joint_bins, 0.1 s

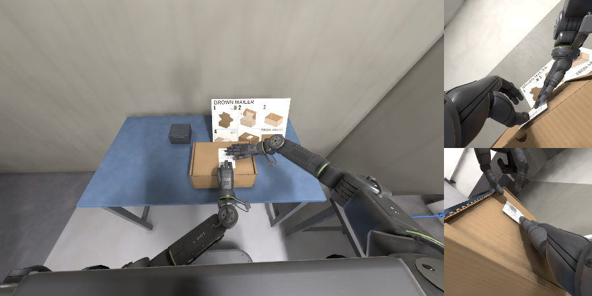R joints 44 36 -63 70 110 -46 -77, 543 -116 98, 10 26 -96, 20 94 27, 25, tips 46 87 62, 23 121 81, 4 130 84, -15 122 81, -34 104 70. L joints 2 6 -57 95 -89 -57 91, 456 -41 166, 84 -1 -54, -54 0 -84, 23, tips 13 -21 105, 19 -57 105, 5 -57 105, -8 -34 55, -18 -33 50. Torso joints 850. Base. Head -2 51. Camera 127 -4 715, 62 -2 -78, -4 -100 0

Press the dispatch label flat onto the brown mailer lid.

128 128 128 128 128 128 129 32 128 128 128 128 128 128 128 128 128 128 128 128 128 128 128 127 128 128 130 128 128 127 74 128 128 128 128 128 128 128 128 128 128 128 128 128 128 128 128 128 128 128 128 128
